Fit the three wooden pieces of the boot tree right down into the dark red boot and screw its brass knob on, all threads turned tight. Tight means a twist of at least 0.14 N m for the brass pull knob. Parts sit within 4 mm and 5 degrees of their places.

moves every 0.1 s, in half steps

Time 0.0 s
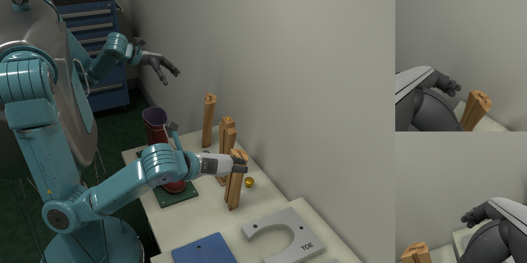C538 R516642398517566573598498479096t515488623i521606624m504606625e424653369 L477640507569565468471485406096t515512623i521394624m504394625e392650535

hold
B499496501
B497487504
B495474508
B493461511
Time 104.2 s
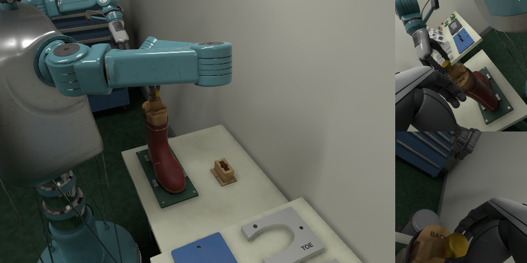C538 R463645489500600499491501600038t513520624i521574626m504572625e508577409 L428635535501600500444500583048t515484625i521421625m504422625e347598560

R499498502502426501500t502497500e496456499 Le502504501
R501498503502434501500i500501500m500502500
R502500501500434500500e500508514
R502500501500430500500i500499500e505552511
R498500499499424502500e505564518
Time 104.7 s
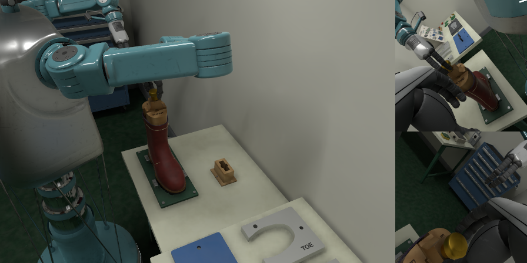C538 R463645490500600500439501579045t515517624i521578626m504577625e508575411 L428635535501600500444500583048t515484625i521421625m504422625e347599560

R498498499500416500500
R497500498500404500500
R497500501502396501500
R499500502502394501500e480514589
R500500500500394500500
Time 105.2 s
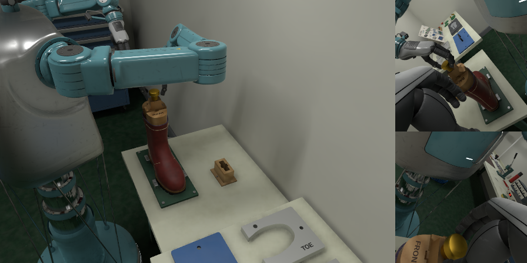C538 R463645490499600500400499508045t515517624i521577626m504577625e505584427 L428635535501600500444500583048t515484625i521421625m504422625e347599560

R500500500498394499500e467500591
R500502500499392497500e461492589
R500502500501392498500e459484581
R501500498501394498500
R500500500499394497500e459488562
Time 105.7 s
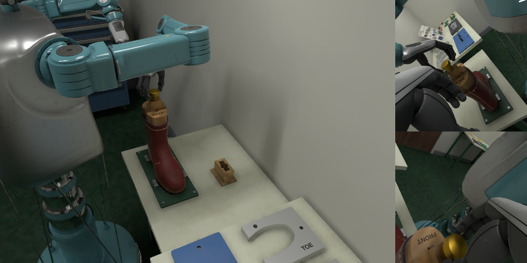C538 R462645490499600500436499423045t515517624i521577626m504577625e496583448 L428635535501600500444500583048t515484625i521421625m504422625e347599560

R502500501499394497500t500505500i500494500m500495500e459466555
R500500500500394500500e461450544
R500500500500418500500i500494500m500495500
R500500500500458500500t500504500i500493500m500495500
Ri500493500m500495500
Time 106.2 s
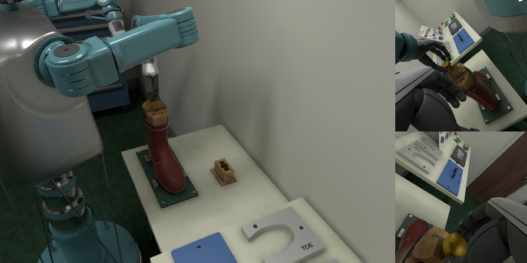C538 R463645490500600499516499401035t515521624i521571626m504571625e489576457 L428635535501600500444500583048t515484625i521421625m504422625e347598560

Rt500499500i500499499m500495500
Rm500495500
R500500500500506500500t501504499i500493498m500499499
R500500500500542500500t501514497i499487497m500496498
R499502502500582500500t502523494i499482496m501493497e521508475
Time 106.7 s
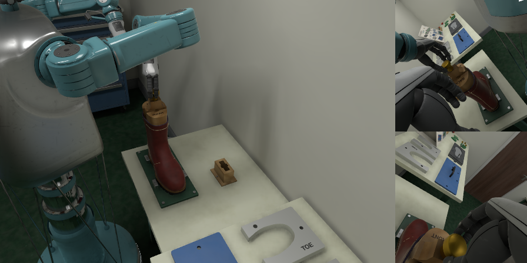C538 R463644489500600500505500400031t515522624i522568625m504568625e489577456 L428635535501600500444500583048t515484625i521421625m504422625e347598560

R499500502500604500500t502524493i499482495
R499500502500608500500t503525494i499481495m501493498
R500500500500608500500t503527492i499480494m500492497e540506443
R502500501500606500500t504527492
R502502501500606500500e542500422
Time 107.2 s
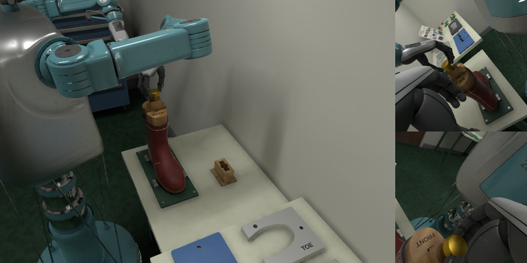C538 R463644490500600499422500438029t513523624i522568626m504567625e498579444 L428635535501600500444500583048t515484625i521421625m504422625e347599560

R502502501502606501500
R502500501500606500500e534490412
R503500499500606500500
R501502498501608498500e520474411
R501502498501604498500
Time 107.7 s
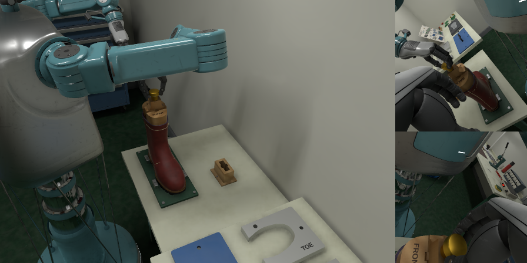C538 R463645490500600499404500529029t514523624i523568626m504567625e506576421 L428635535501600500444500583048t515484625i521421625m504422625e347599560

R501500498502590501500e503458445 Le500500500
R501502498502574501500
R501502498501566498500t506527492i497480493
R501502498499560497500e488442497
R501502498498554499500e496472492
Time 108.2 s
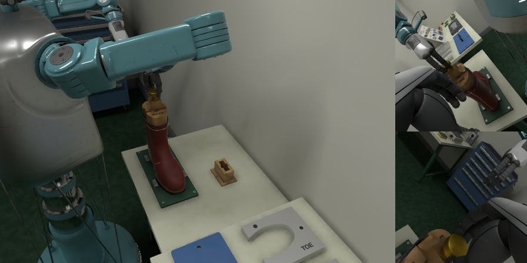C538 R463645490500600500445500583029t512523624i522567626m504567625e505563414 L428635535501600500444500583048t515484625i521421625m504422625e347599560

R501502498499550502500t509527492e507520483
R501502498499552502500e515550474
R501500498500554500500 Le500496500
R503500499499556497500t513527492e508542496 Le497494501
R506500499499556497500
